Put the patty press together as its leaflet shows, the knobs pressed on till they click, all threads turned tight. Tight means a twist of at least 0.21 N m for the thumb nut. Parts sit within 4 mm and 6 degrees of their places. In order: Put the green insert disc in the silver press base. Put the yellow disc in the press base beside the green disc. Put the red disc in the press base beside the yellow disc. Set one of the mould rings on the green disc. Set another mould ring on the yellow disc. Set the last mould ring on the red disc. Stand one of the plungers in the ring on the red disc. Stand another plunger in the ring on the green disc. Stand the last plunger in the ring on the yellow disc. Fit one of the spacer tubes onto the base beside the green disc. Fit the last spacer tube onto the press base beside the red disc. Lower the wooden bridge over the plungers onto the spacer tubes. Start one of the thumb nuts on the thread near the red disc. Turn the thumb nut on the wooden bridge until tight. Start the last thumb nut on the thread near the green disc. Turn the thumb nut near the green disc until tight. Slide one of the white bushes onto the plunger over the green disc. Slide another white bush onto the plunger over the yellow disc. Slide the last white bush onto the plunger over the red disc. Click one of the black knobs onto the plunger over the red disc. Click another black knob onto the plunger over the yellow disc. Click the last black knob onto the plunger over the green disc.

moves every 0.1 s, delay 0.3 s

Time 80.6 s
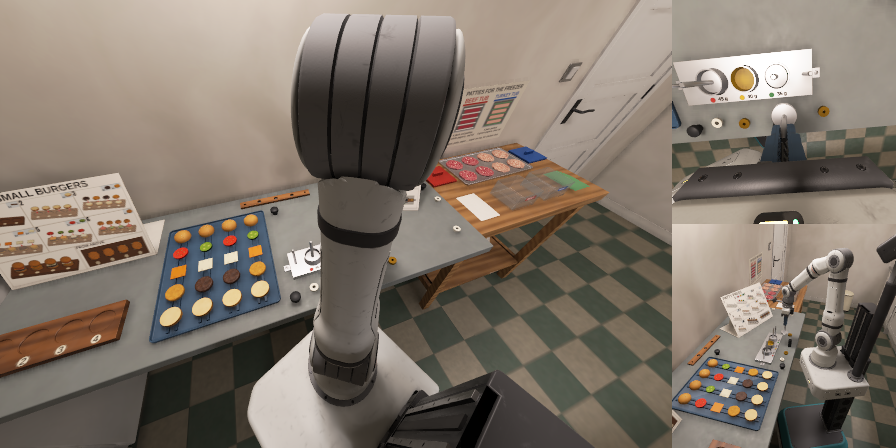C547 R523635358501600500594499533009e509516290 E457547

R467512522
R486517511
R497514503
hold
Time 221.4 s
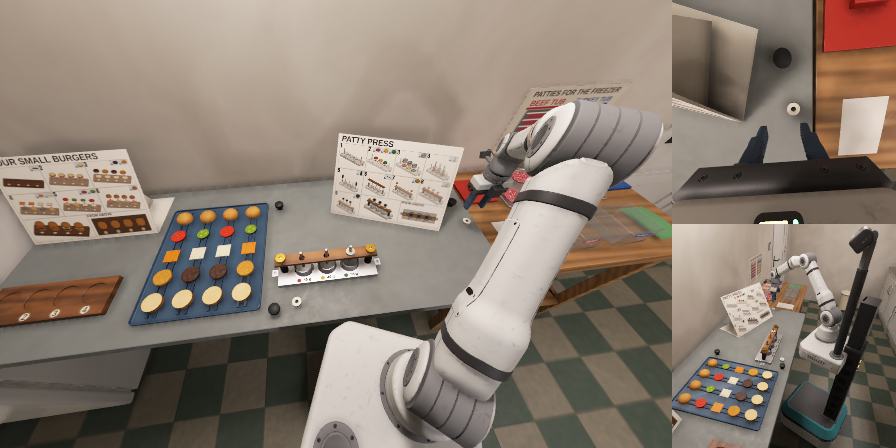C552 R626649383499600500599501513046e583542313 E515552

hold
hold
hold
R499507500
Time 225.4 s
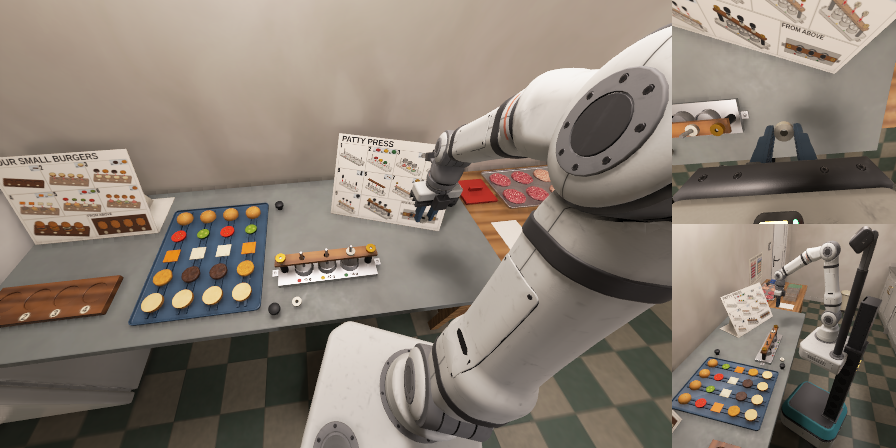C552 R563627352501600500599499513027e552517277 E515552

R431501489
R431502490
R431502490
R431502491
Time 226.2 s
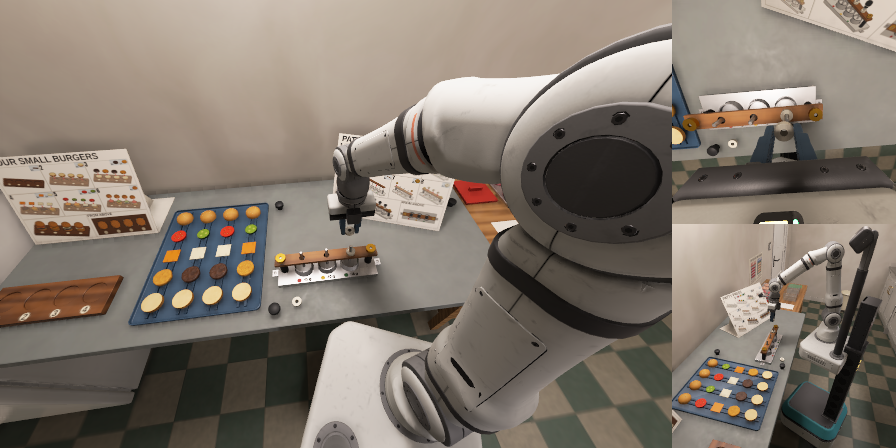C552 R509628342501600500599499513027e540516271 E515552

R496514500
hold
hold
hold
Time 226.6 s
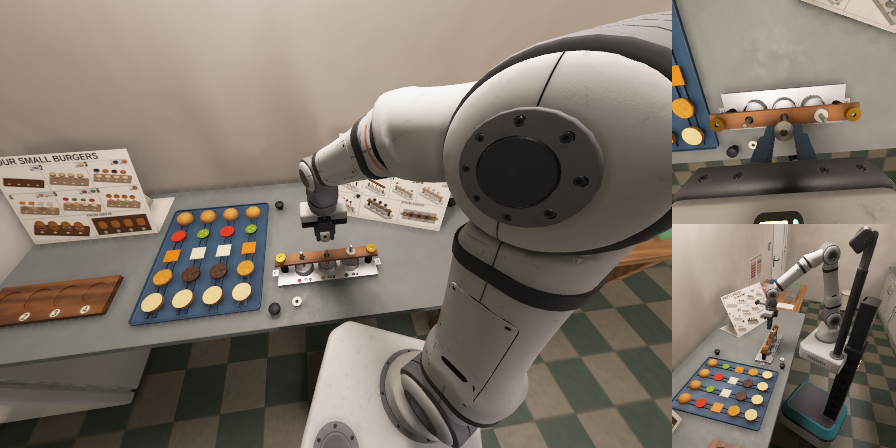C552 R496633340501600500599499513027e534517276 E515552

hold
R500507497
R501513494
R501517494
R501516496
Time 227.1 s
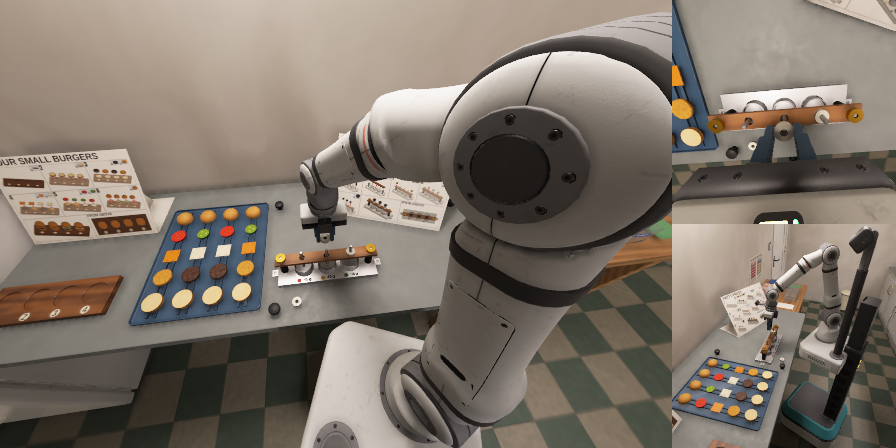C552 R495633340500600500599500513027e533517277 E515552

R501513498
R500510499
R500505500
hold
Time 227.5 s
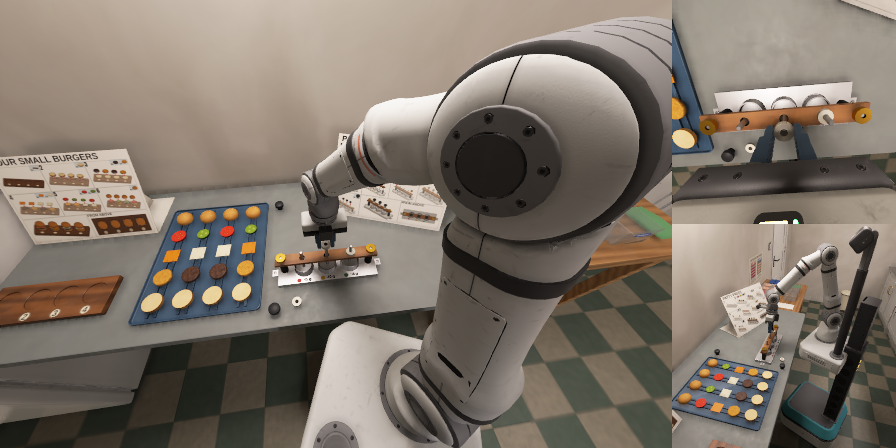C552 R496639338500600500599500513027e532518279 E515552

hold
hold
R500507500
R500513499
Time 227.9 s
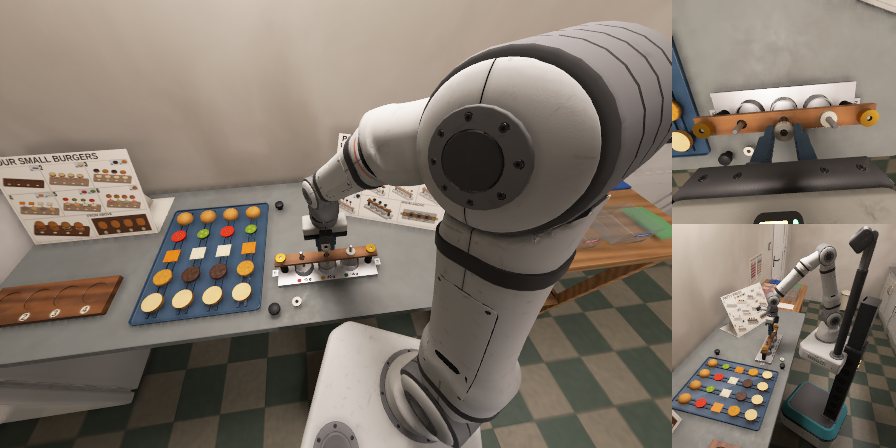C552 R496642338500600500599500513027e531519280 E515552

R500516499
R499514500
R500511500
R500509500
R500505500
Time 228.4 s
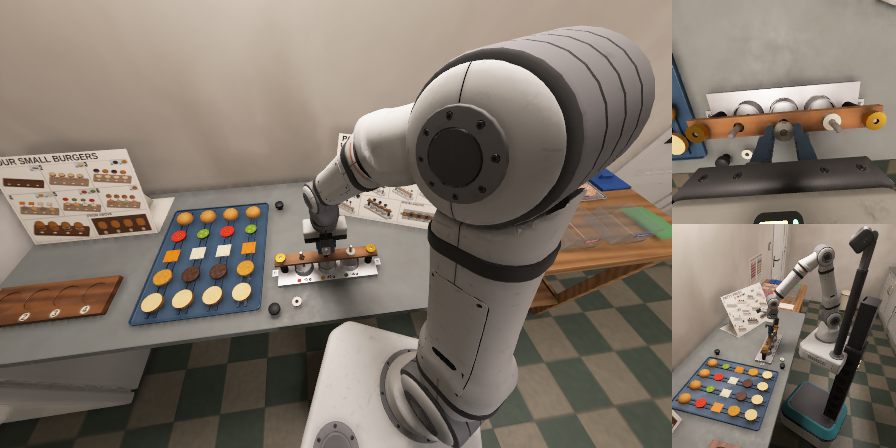C552 R496646338500600500599500513027e529520283 E515552

hold
hold
R500501500
R500503500500500500510
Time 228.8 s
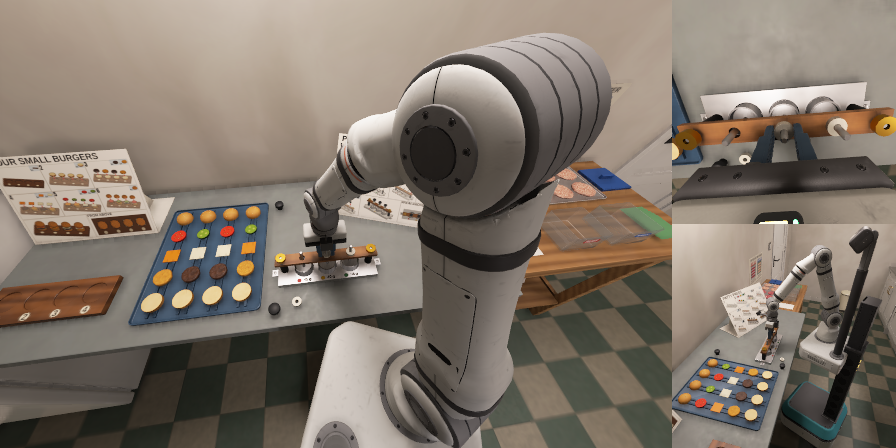C552 R496650338500600500599500513027e528521285 E515552

hold
hold
hold
R500498500
R500490500
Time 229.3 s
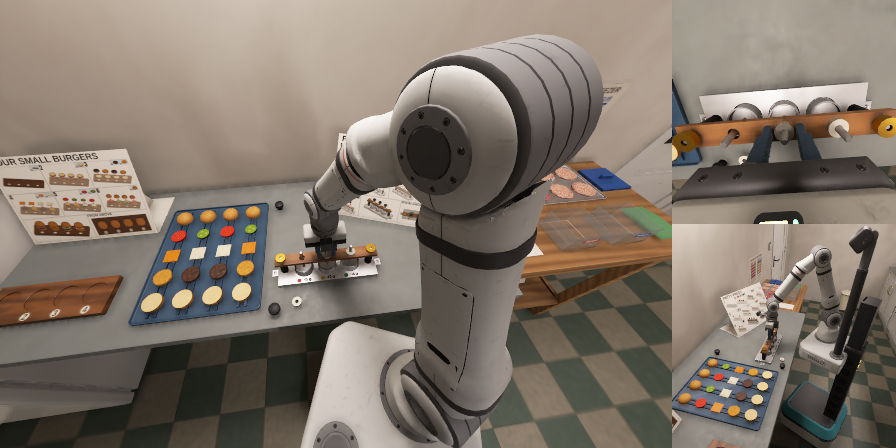C552 R496651338500600500599500513037e527521286 E515552

R499479498
R491469486
R481467473500500500509
R471477459
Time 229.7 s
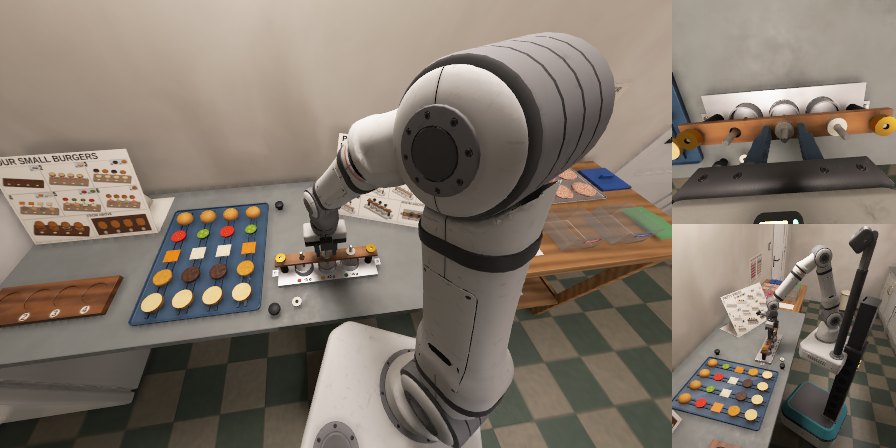C552 R496648338500600500599500513037e528521285 E515552

R465492451
R465514451
R469531457499500501500
R477543467
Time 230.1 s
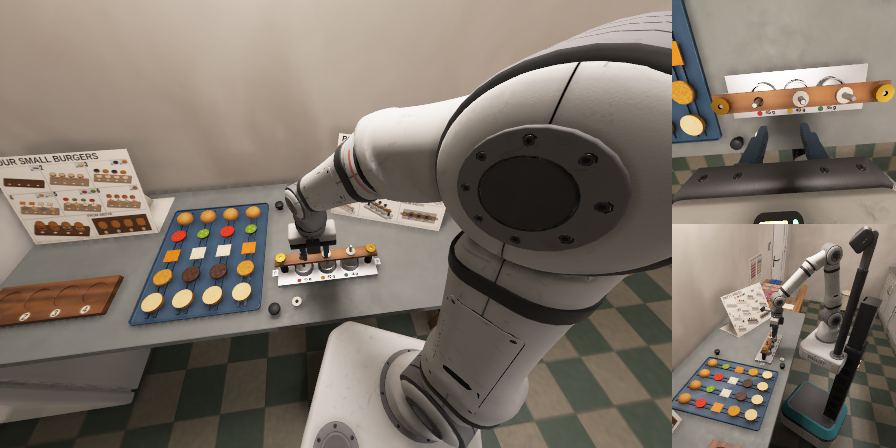C552 R487638326501600501599499513046e532517274 E515552

R484546478
R491539487
R495528493
R498514497
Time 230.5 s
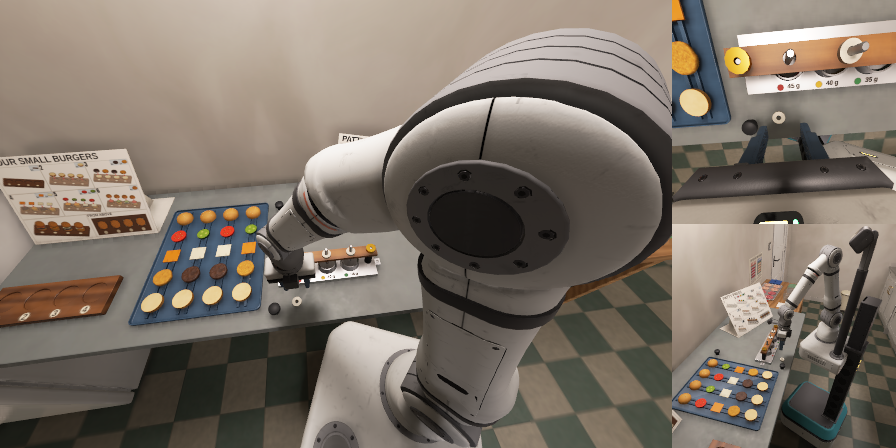C552 R476650310501600500599499513046e524518273 E515552

hold
R500501500
hold
hold
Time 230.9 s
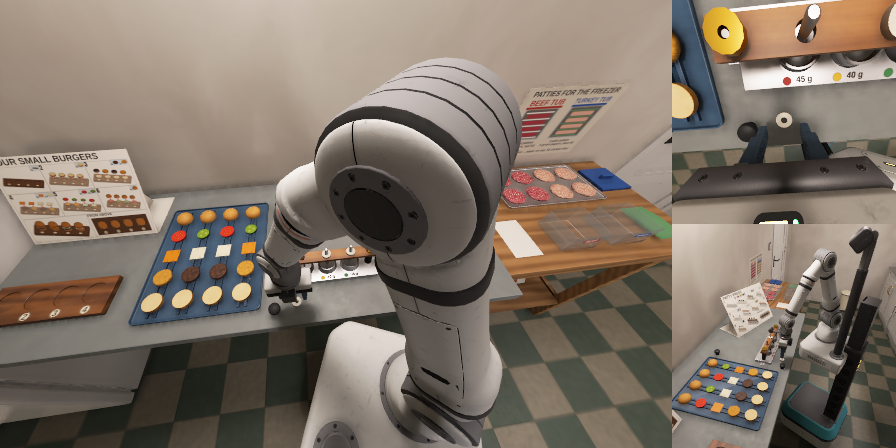C552 R474660307500600500599500513046e514522278 E515552

R500506500
R500512501
R500518501
R500519501
R500517500
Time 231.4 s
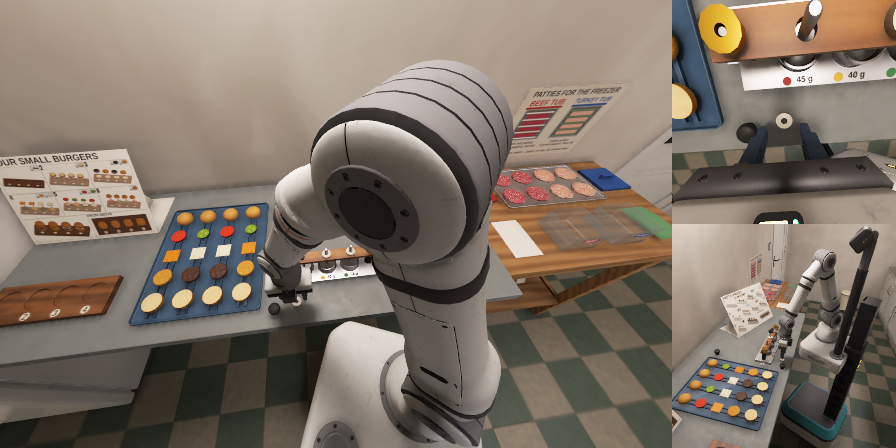C552 R474661307500600500599500513046e514523278 E515552

R500512500
R500506500
hold
hold
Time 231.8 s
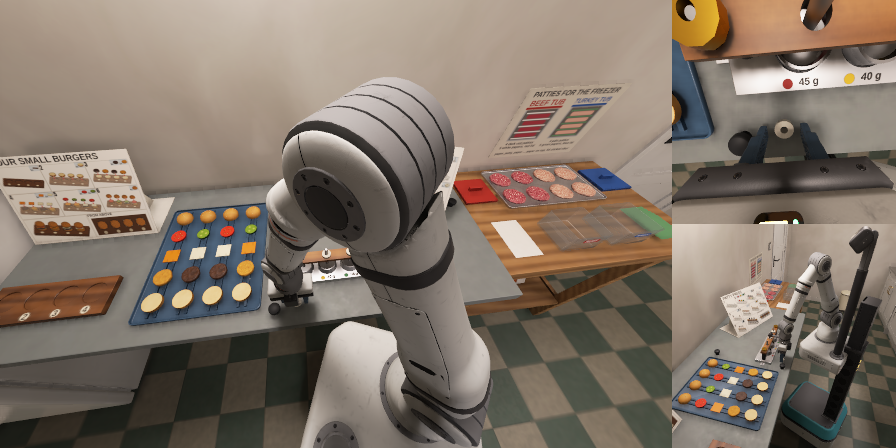C552 R474669308500600500599500513046e508526283 E515552

R500500500500500500470
hold
hold
hold
hold
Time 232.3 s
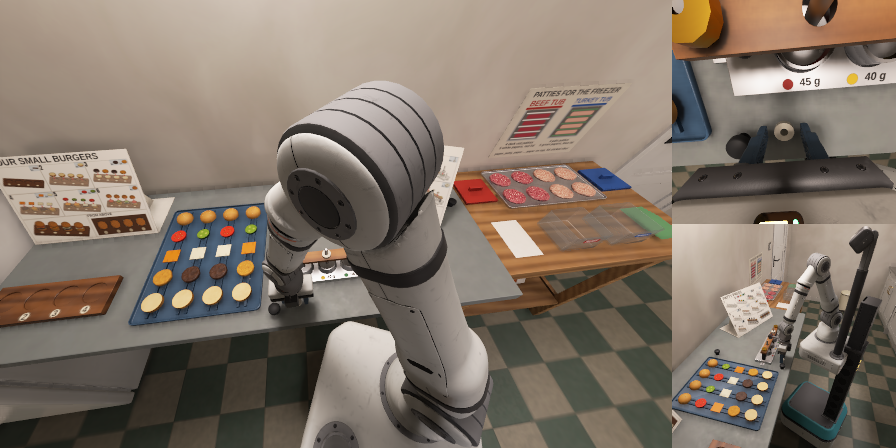C552 R474670308500600500599500513043e507527283 E515552

hold
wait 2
R500489500
R500475502
R501457506
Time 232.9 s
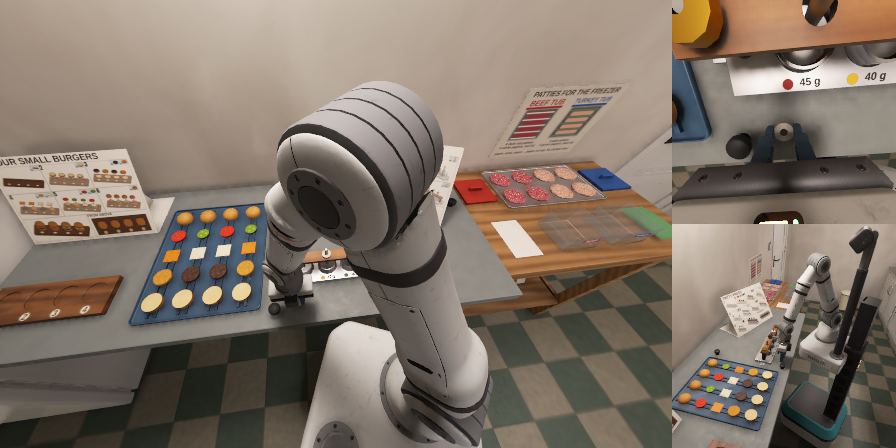C552 R474670308500600500599500513025e507527283 E515552

R502444510
R502436514
R502435519
R503442531
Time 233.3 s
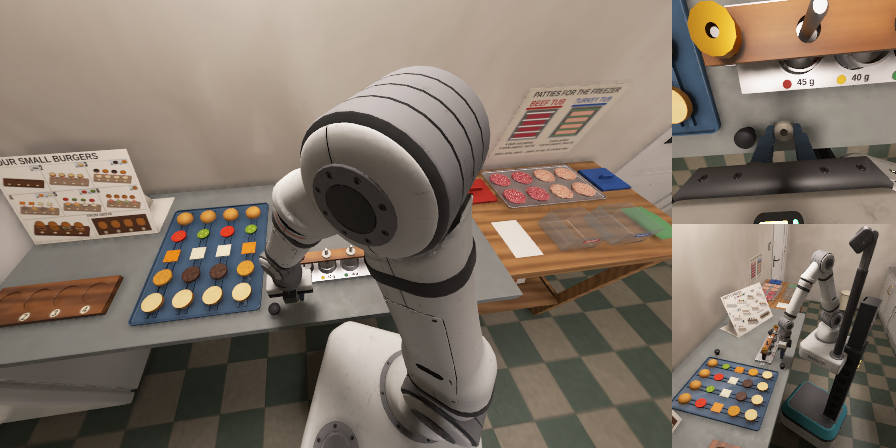C552 R474661309500600500599500513025e514523279 E515552

R504453545
R505475556
R505495558
R504512540
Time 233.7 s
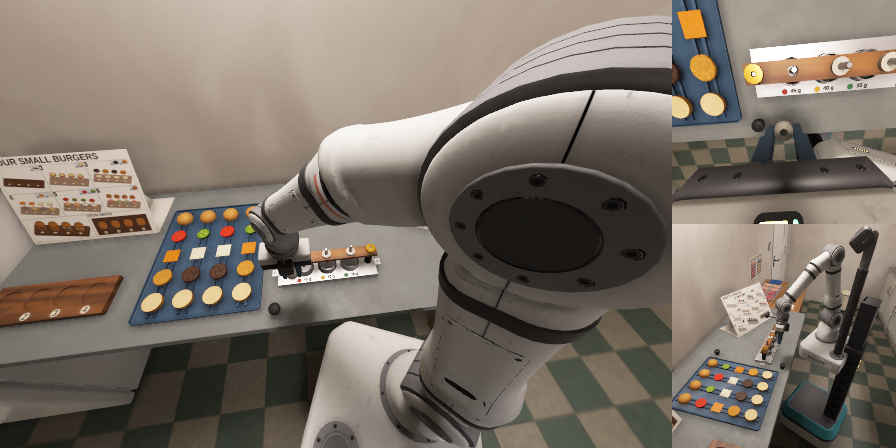C552 R475635317499600500599501513025e529517270 E515552

R502519518
R500515503
hold
hold
